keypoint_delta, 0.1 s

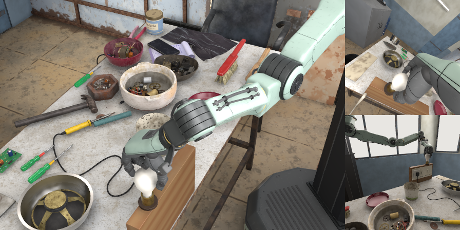R -84 802 688, 0 100 0, -85 0 52, 40, tips 19 16 148, 20 97 150, 8 53 90, -13 48 79. Camera 1104, -1 66 75, 100 2 0

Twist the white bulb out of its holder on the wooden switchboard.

R500503500495501505506501497t500505500i500495500m500500499r500500500
